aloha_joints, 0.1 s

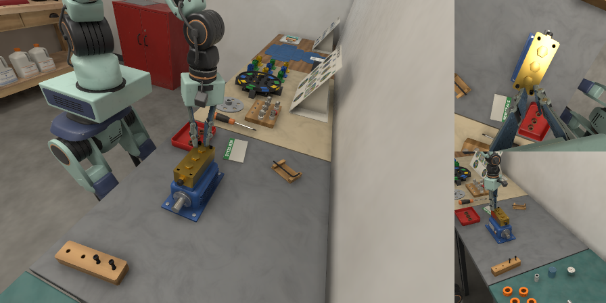R joints 26 20 20 120 -10 42 -129, 429 -60 154, 0 0 -100, -77 -64 0, 19. Torso joints 388. Base. Camera 651 -516 541, -22 73 -64, 92 37 10
[0.460, 0.342, 0.355, 2.093, -0.174, 0.738, -2.260, 0.14, 0.388, 0.000, 0.000, 0.000]

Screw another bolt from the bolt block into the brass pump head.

[0.426, 0.347, 0.347, 2.086, -0.173, 0.740, -2.185, 0.09, 0.388, 0.000, 0.000, 0.000]
